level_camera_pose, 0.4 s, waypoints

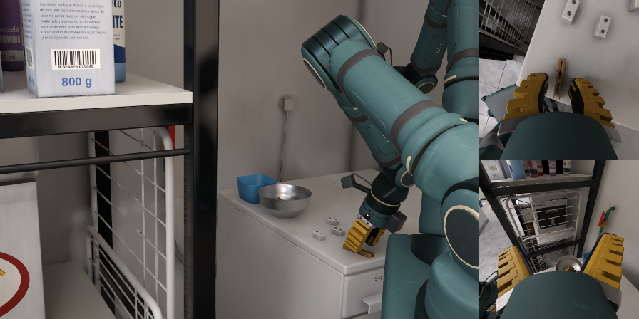R 250 161 1332, -97 15 -17, -19 -13 97, 87. L 273 457 1115, -27 92 27, 72 0 70, 34. Camera 487, 1 25 97, 100 -2 0
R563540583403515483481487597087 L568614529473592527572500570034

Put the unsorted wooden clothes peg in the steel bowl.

L567618530474592528572500570029
